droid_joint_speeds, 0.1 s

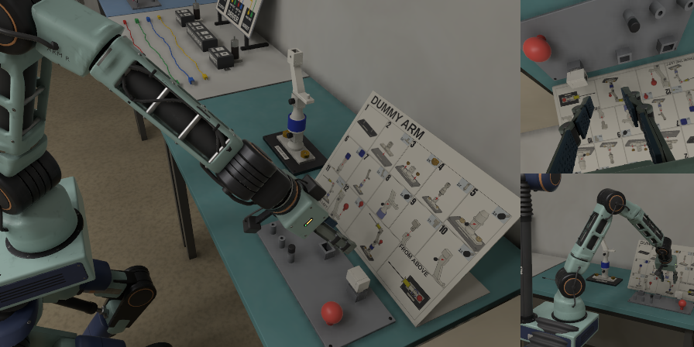R joints 48 21 9 110 55 26 -87, 549 -291 137, 65 -1 -76, -1 100 -2, 53. Torso joints 217. Base. Camera 203 -707 716, 32 70 -64, 91 -41 0

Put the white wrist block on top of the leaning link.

[0.32, 0.40, 0.03, -0.26, 0.15, 0.11, -0.41, 0.62, 0.000, 0.000, 0.000, 0.00]
